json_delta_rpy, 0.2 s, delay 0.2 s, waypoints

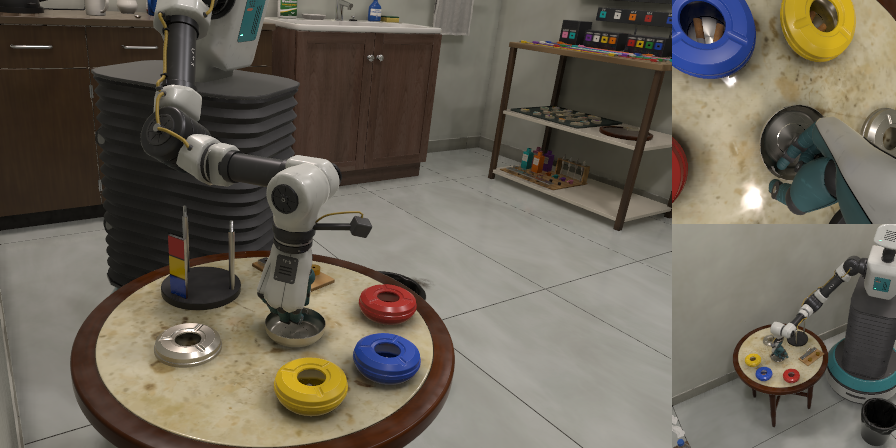R 469 -455 529, -10 63 -77, 3 -78 -63, 5, tips 15 32 124, 16 61 126, 7 44 75, -10 40 66, -21 39 60. Base. Camera 791 -1237 1030, -30 87 -38, 93 35 6

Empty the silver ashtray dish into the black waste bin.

{"arm": {"position": {"x": -0.2, "y": 0.3, "z": -0.4}, "rotation": {"roll": -0.1, "pitch": -0.1, "yaw": -0.2}, "thumb": {"thumb_x": -0.5, "thumb_y": -0.5, "thumb_z": -0.5}, "index": {"index_x": -0.2, "index_y": 0.3, "index_z": 0.1}, "middle": {"middle_x": -0.4, "middle_y": 0.2, "middle_z": -0.5}, "ring": {"ring_x": -0.1, "ring_y": 0.1, "ring_z": -0.3}, "little": {"little_x": 0.2, "little_y": 0.0, "little_z": 0.0}}}
